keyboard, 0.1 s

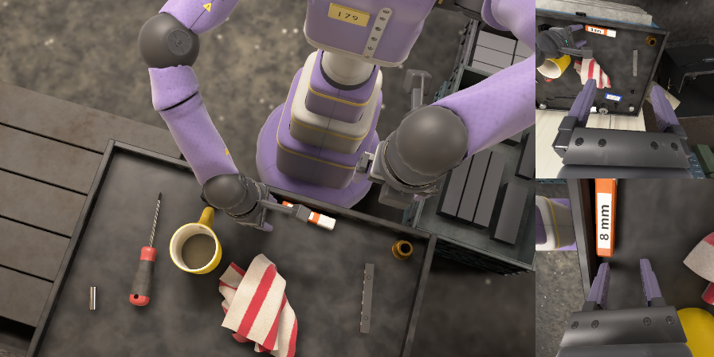R 2 959 163, 37 93 -7, -17 0 -99, 37. L 152 656 150, 0 100 0, 96 0 -29, 68. Camera 976, 0 97 23, 100 0 0

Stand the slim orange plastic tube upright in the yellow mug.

R> d4 r1 s3
